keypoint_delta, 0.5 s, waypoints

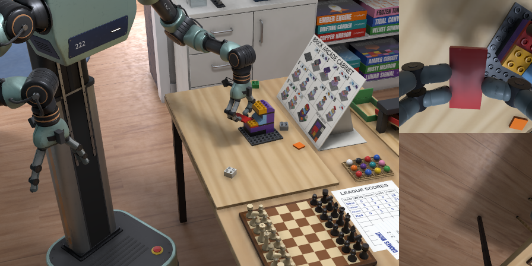R -376 782 1063, 0 100 0, 64 0 77, 126, tips 0 -75 146, 12 74 147, -12 74 147. L 112 984 1628, -1 100 -1, 71 2 71, 25, tips 0 23 129, 12 -20 131, -12 -20 131. Base. Camera 1107, -2 54 84, 100 3 0

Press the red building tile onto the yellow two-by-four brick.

R500500500 L569466570493500480500500522t500497499i500502499m500503499 B500500500
